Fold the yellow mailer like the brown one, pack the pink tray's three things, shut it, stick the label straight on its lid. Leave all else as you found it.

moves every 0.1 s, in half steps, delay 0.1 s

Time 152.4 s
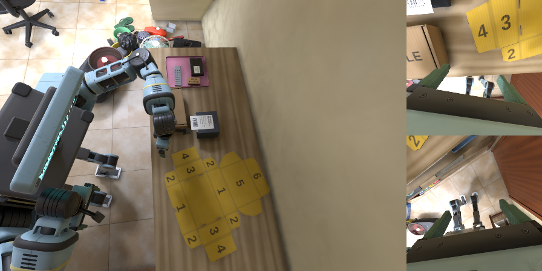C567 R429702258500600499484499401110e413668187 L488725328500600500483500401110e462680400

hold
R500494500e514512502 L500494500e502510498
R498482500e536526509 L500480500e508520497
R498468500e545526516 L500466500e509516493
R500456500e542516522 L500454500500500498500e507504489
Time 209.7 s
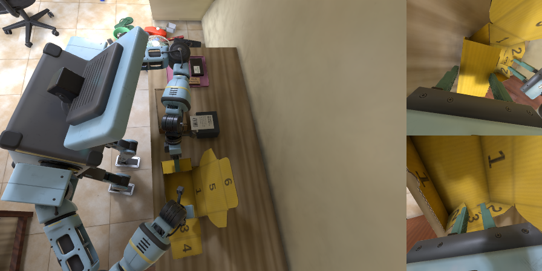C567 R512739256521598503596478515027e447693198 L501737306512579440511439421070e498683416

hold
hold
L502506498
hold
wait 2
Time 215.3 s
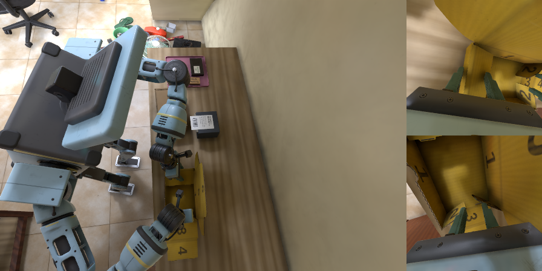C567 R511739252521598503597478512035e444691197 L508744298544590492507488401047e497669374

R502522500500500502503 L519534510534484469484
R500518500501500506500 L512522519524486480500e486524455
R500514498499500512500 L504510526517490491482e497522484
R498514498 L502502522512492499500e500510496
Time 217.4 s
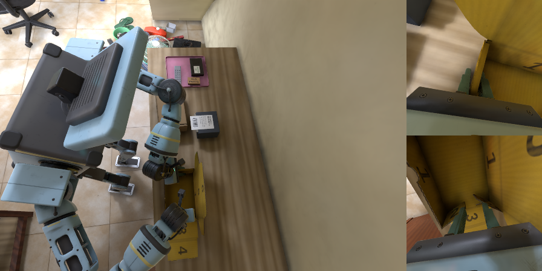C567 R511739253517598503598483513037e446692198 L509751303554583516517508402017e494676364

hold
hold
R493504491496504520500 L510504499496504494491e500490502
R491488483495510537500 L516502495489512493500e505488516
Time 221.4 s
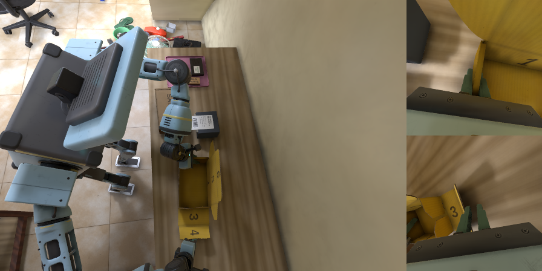C567 R523742230527587542494545411029e433694192 L527750316558582503502502400009e499671384

R502472554549476514537
R501482564537478515500
R502490574521480514500
R500500574509484511500
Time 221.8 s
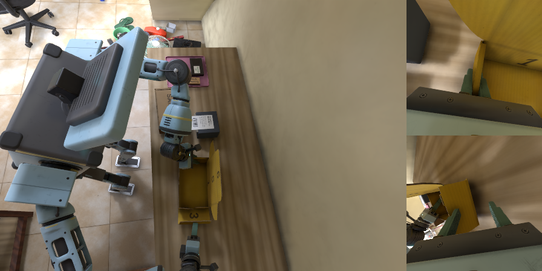C567 R523737243509574567502567426066e442698197 L527750316558582503502502400009e499671384

R500504568499488510500
R500504568491490507500
R502500568488492503488
R502500548490494501500e521492512
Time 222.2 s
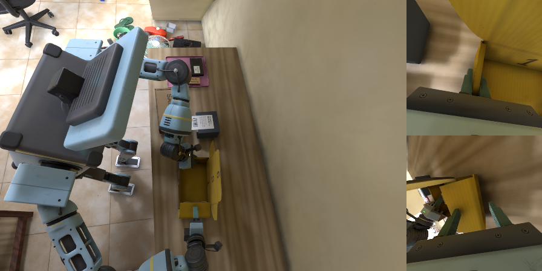C567 R523737258501577564504564423059e449699201 L527750316558582503502502400009e499671384

R502500524494498499500
R503502508
hold
hold
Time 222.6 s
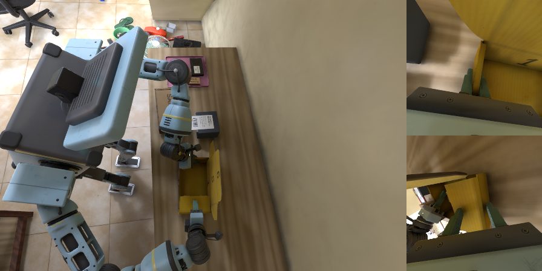C567 R523737261501578562505562422054e450698202 L527750316558582503502502400009e499671384

R510508521477502490493
R515514539456506476500
R519520535449510462500
R521526514448512456500
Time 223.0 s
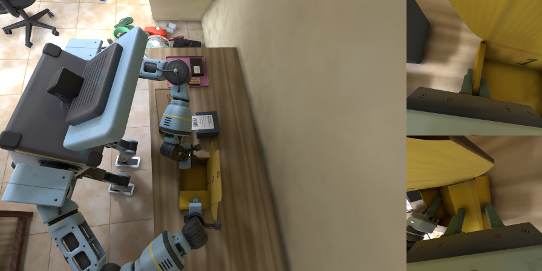C567 R525739266517591539510538408048e452695202 L527750316558582503503502400009e499671383

R525532508454514454500
R526540504460516453500
R524542500466516459500
R520540496473514466490
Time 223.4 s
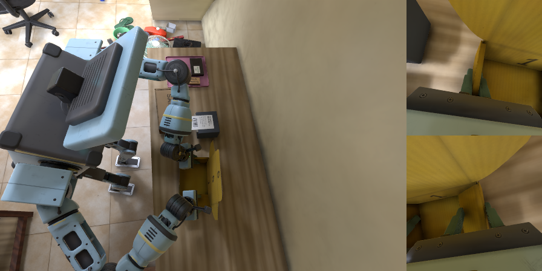C567 R529745267549587506505504400047e453698204 L527750316558582503503502400009e499671383

R515528487482512477485
R504516482489508489479
R503512486492508497500
R503512486492508501490
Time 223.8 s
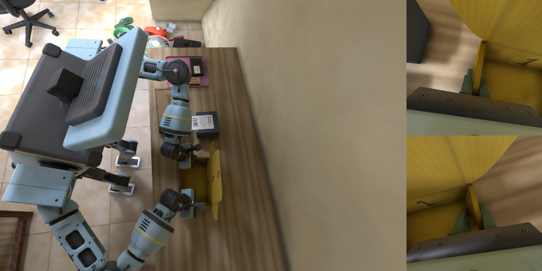C567 R531747264559581496500495400028e453700204 L527750316558582503503502400009e499671384

R503512486490508501490
R503514488490506501490
R503520490
R503530490e513504509
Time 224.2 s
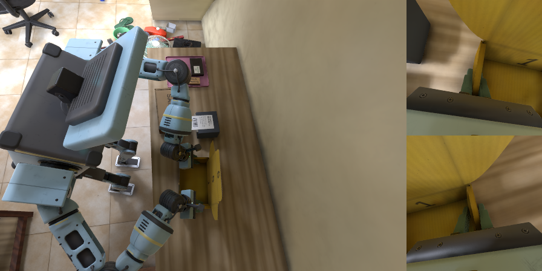C567 R531746263560580496500495400021e452700203 L527750316558582503503502400009e499671383

R501538492
R501548492492508505494
R501560492
R501566492492506505500
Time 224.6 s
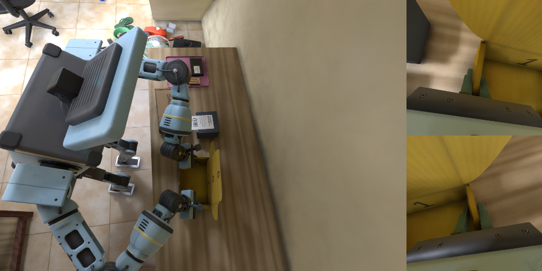C567 R531749262560580495499495400021e452700203 L527750316558582503503502400009e499671384

R499556494
R501548494 L502512496
R501530494 L510508495502498498500
R501512494 L516504497502496498500
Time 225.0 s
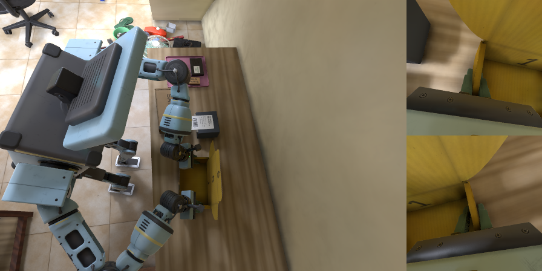C567 R531749262559580495499495400020e452700204 L527750316558582503503502400009e499671384

R501508494 L518502497502496498500
hold
hold
hold
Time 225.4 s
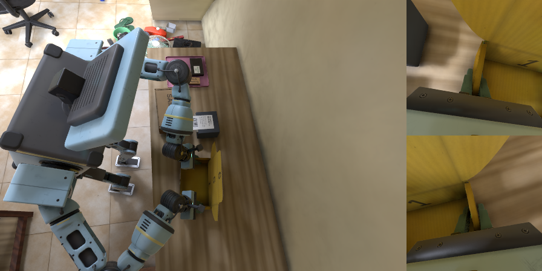C567 R531749262559581494498494400020e453700204 L529750316557582502502501400009e499671384

R499504494492506501500
R501498492490510501490
R501498492
hold
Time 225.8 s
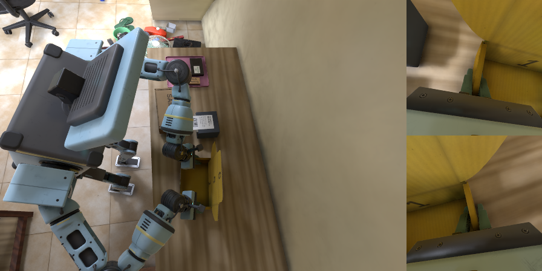C567 R531749261558581491496492400015e453700204 L529750316558582502502501400009e499671384

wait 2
R500502498494506501494
R500504498494506501508
R500508500494504501500
R500514500496504500500
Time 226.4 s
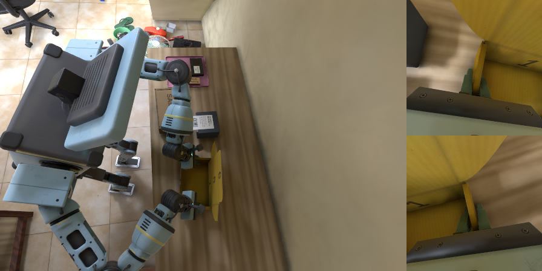C567 R531749261558581490495491400016e453700204 L529750316558582502502501400009e499671384

R500524502
R500534502
R500542500498502498500
R500550500
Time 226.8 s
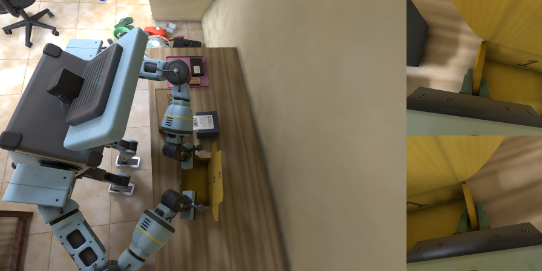C567 R531750261558581491496492400017e453701204 L529750316557582502503501400009e499671384

hold
R500544500
R500526500e502506504
R500510500
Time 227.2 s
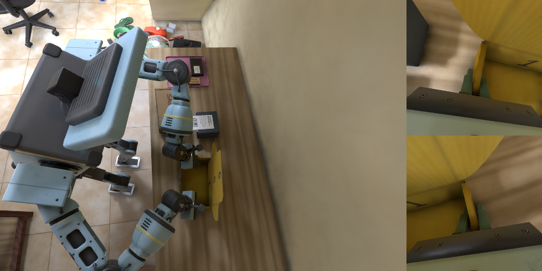C567 R531750261557582491496492400017e454700205 L529750316557582503503501400009e499671384

R502506500
hold
R502506502
hold
R502506502 L502504500
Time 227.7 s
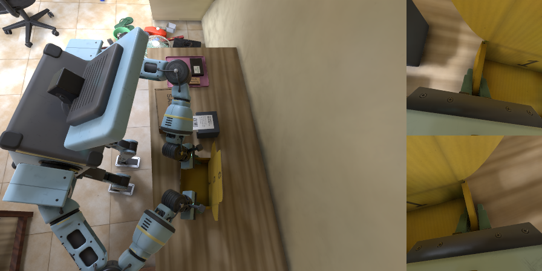C567 R531750261557581491495492400017e453700204 L529750316558582502503501400009e499671384

R505506508 L504504506504494498500 B500500498
R509506515498500496500 L505504514504492498500 B500500494
R512506523498498496500 L506504522504490498500 B500500489
R515506531498496496500 L507504528504490498500 B500500485
R518506534496494498500 L507504533504488498500 B500500483
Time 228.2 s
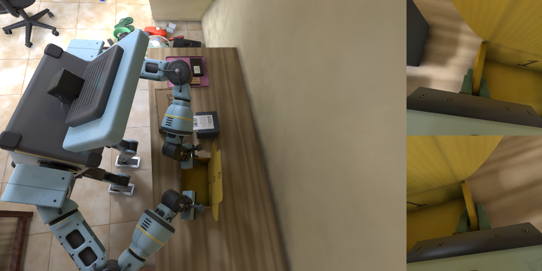C567 R531750261558581491495492400017e453701205 L529750316558581503503501400009e501671384

R520506538496494498500 L506504536504488500500e501496512 B500500481
R519508540498494498500e530506526 L507504537504488499500e502494512 B500500480
R520506540497494496500e528502526 L507504537504488497500e500496514 B500500480
R518506536497494496500 L507504533504488497500e502494510 B500500482
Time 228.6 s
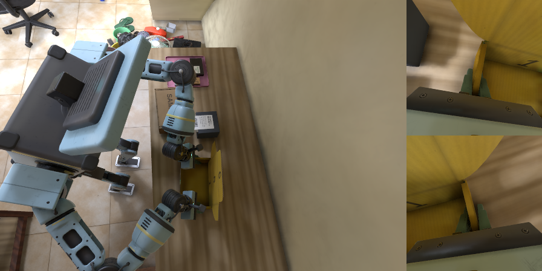C567 R531750261557581491495492400017e451701206 L529750316558581503503501400009e504670383

R515508530497496496500e520508521 L505504528504488499500e501500508 B500500484
R510508522497498496500 L504504522e501504508 B500500487
R507506515497498496500 L505504513504492497500e499498496 B500500492
R502508508 Le500500492 B500500496
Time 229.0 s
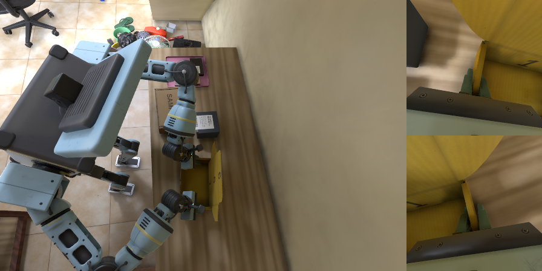C567 R531750261558581491495492400017e449702207 L529750315558581502502501400009e507669382

hold
hold
L500504498
hold
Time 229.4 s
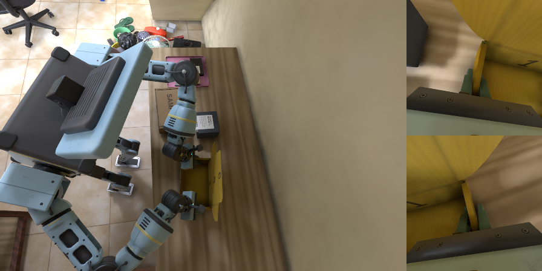C567 R531750261558581491495492400017e449703207 L529750315558581502502501400009e507669382

hold
R480504504498508498500 L492502502504500499500
R463502508497512497500 L485500505504506499500
R457502509495514497500 L483498506503508497500
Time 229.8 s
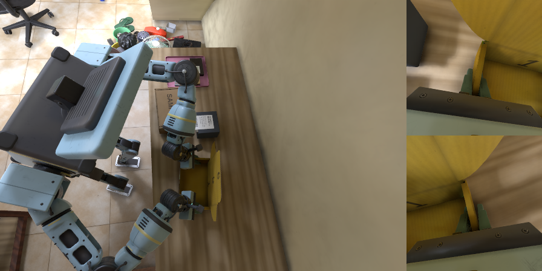C567 R527750261557581489491492401017e449703206 L527750316558581500499501400009e507668383

R461502508497514497512 L485498505504506499519
R477504505
R490500502496504501500 L498496498503498503500
R490478502500500510500 L493474497502498510500
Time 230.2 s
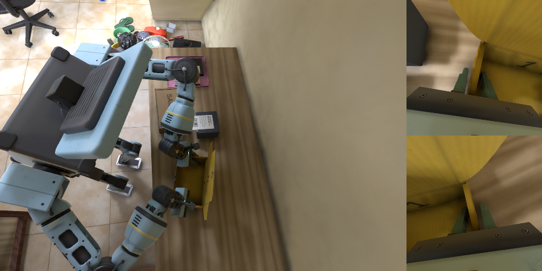C567 R522749262557581485486492401029e448704206 L525749317558582499495502400028e507668384

R482446504508496519500e507460494 L484446499502500520500
R473412500512488526500 L474418504501502533500
R469396490511476532500 L472404512501504543500e488450550
R476408466507456531500 L474416542503512544500
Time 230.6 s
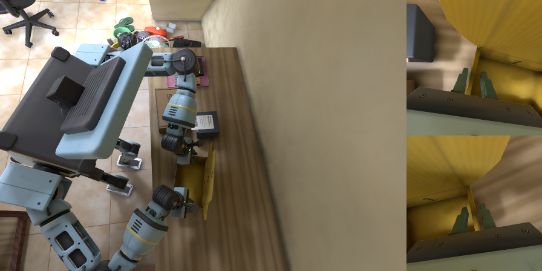C567 R517733262542591495497496400029e448694204 L521733318538592499493502400028e505659392

R490428443504440526518 L478442576507522540540
R499440431502432520500 L486478607508536527540
R503450430501430514500 L492508624507546515540e475516630
R517460437502428510500 L496518634508550509540e463520631
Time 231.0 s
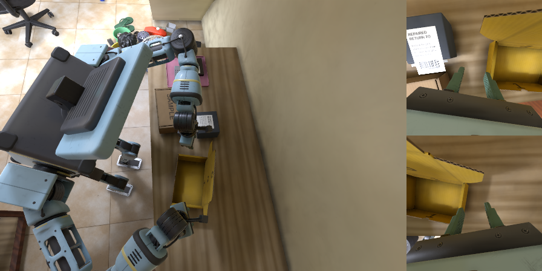C567 R516719248526596513544501410047e441687198 L518727339518598497468503405060e501659416

R532470448505428505500 L496514634508550507534e450524629
R554484466510430500500 L498510631508550507500e440528621
R571494478513430495500 L498508631508550507500e429530618
R574500494516438490500 L499506619505544505500e429526595
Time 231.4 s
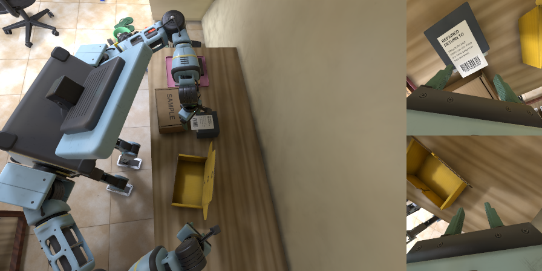C567 R527714240513594531583506445047e449685203 L517729367513599496435505424094e488665443

R572504501518446488500 L499504609505540505500
R562506513526452486500 L499502609507542505500
R551506536541458481500 L499504619507546505500
R536508552547468480500 L497506629507550505500
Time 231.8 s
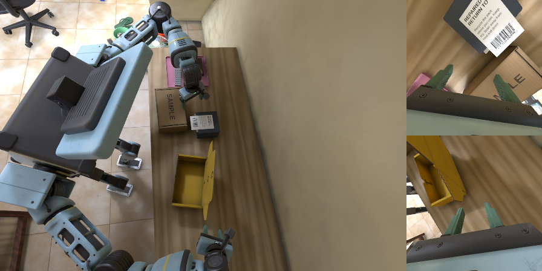C567 R540715243507583555598505480047e461687216 L517730392508600496414505448094e472672460

R521506549543480482500 L498504631508550507500
R512502534532490487500 L498504633508550507500
R505502515515496495500 L498506631507552505500
L497504619507548505500
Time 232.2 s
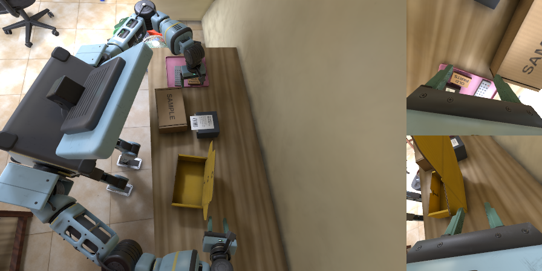C567 R543716251508568573600499491047e464692220 L516731421503600499401502484094e454680470

L498502597507538505500
L502502565505524503500
L502502530502512502500
hold
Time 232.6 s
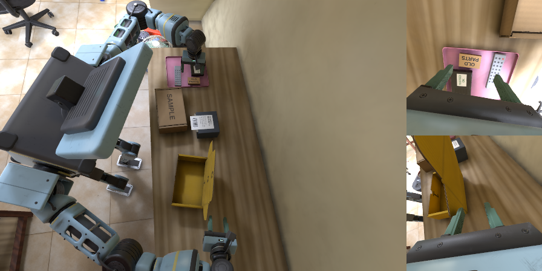C567 R543716251508568573600499491047e464692220 L516731436500600501400500504094e448683472

hold
hold
hold
R498500500 L500498500
R497498503
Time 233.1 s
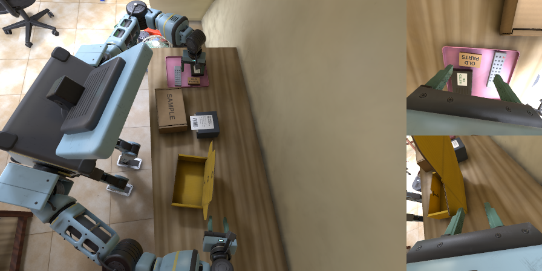C567 R543716251508568573600499490047e464692219 L516731436500600501400500504094e448683472

hold
hold
hold
L511522496500490500500
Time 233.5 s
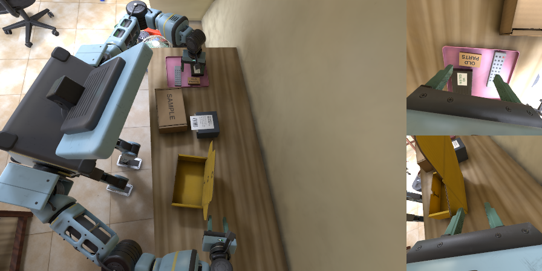C567 R543716251508568573600499490047e463692219 L516731436500600501400500504094e448683472

L521544493498482500500
L519564494498484500500
L511572495500490498500
L504564499
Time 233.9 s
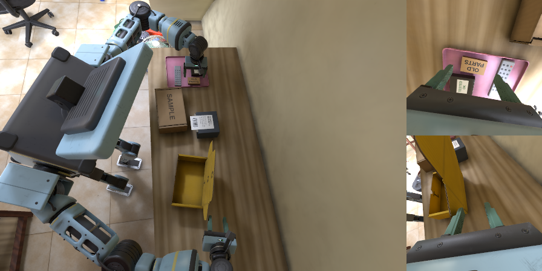C567 R543716251508568573600499490047e464692219 L520744435500600501400500493094e452683471

L502546500
L500534500
L500524500500500500473
hold
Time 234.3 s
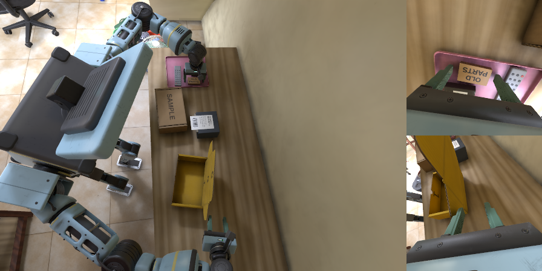C567 R543716251508568573600499490047e464692219 L520752435500600501400500493084e452684471

L500502500
L500500500
L500496500
L500470500
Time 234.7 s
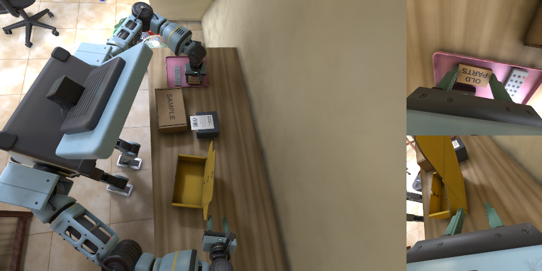C567 R543716251508568573600499490047e464692219 L520752435500600501400500493069e453684471

L500438500
L499406496
L499392488
L499412447498502500500e527478490
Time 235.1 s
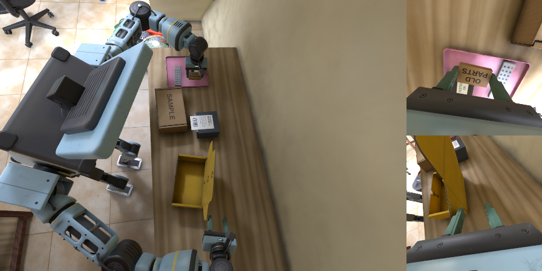C567 R543715251508568573600499490047e464692219 L520734434501600501400501493069e452682471

Re502496500 L498444404e551466479
L500476375500504502500e569460469
L499492361502504500500e582458455
L498502357500504500500e588460444
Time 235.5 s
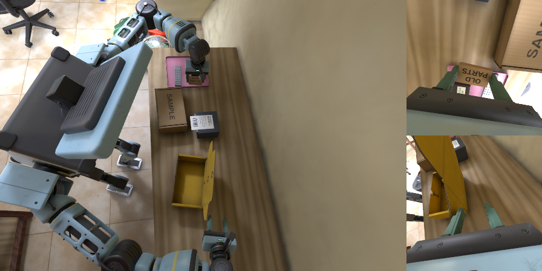C567 R543716251508568573600499490047e463692219 L519726409501600501400501496069e466674464

L498506359498504500500e588458434
L498508359498504500500
L500506357498504500500
L500506359498504500500
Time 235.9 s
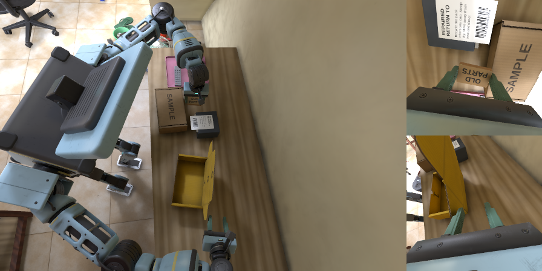C567 R543716251508568573600499490047e463692219 L519727379500600501400500499069e485666448

L498504357498504500500e576474389
L498504359500504500500e566474381
L498504359500504500500e557484377
L496504358498504500500e547494375
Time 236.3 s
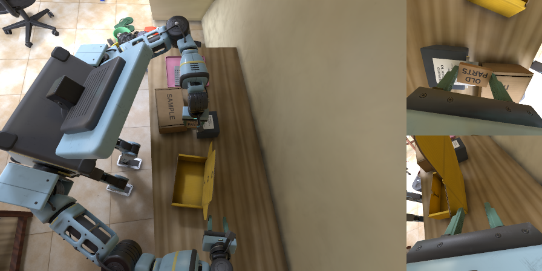C567 R543716251508568573600499490047e463692219 L518728348500600501400500502069e500661421

L494502360498504498500e536500372
L492502360498504498500e525502368
L492502360498504500500e512502368
L494500360498504500500
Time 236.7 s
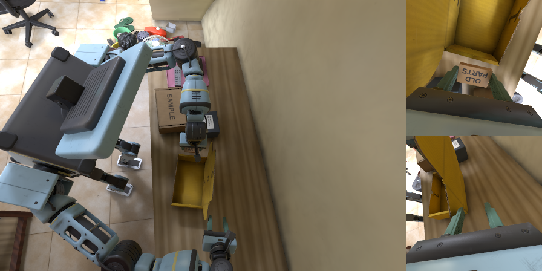C567 R543715251508568573600499490047e463692219 L517729317500600501400500504069e506661393

L494500360500504500500
L494502360500504498500e477518358
L493502364498504498500e465520368
L496500386498504498500e461520386
